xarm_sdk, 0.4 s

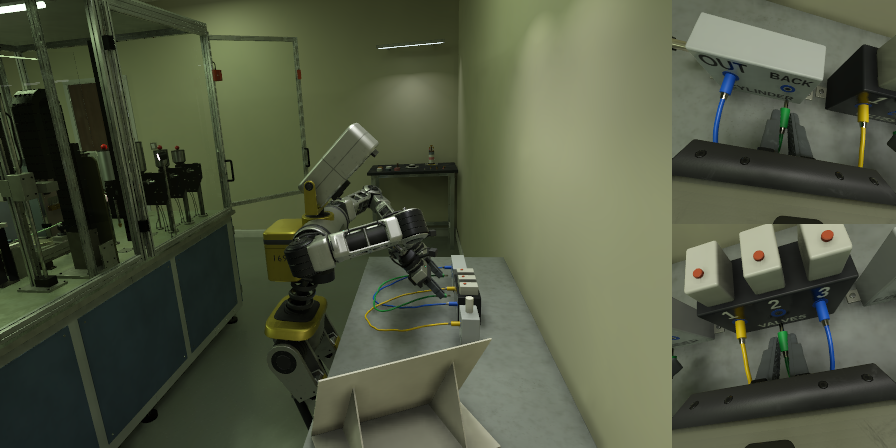R 420 91 64, 64 0 -77, 0 -100 0, 12. L 421 269 63, 64 0 -76, -1 -100 0, 12. Base. Camera 375 -1291 704, -20 94 -27, 98 19 -7
right.set_servo_cartesian([420.3, 90.7, 64.0, -179.9, -40.0, -0.1])
right.set_gripper_position(96)
left.set_servo_cartesian([421.2, 269.1, 63.1, -179.8, -40.1, -0.5])
left.set_gripper_position(93)
base.move(0.0, 0.0, 0.0)

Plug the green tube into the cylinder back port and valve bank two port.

right.set_servo_cartesian([436.2, 90.4, 64.0, -180.0, -40.0, 0.6])
right.set_gripper_position(1)
left.set_servo_cartesian([437.9, 271.0, 63.3, -179.8, -40.1, -2.0])
left.set_gripper_position(3)
base.move(-0.2, 0.0, 0.0)
